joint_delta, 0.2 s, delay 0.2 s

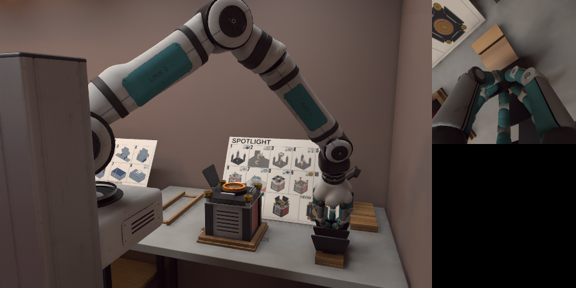R joints 46 47 90 30 31 110, 566 -423 879, 37 0 -93, -93 0 -37, 17, tips 0 -15 147, 15 -5 148, 9 13 147, -11 15 147, -16 -5 147. Torso joints 703. Base. Camera -399 -443 1262, 92 36 -17, 36 -93 -1

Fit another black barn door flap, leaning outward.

R500500500500500500483t500509500i489503500m499498499r503495500l510503499 B500500500
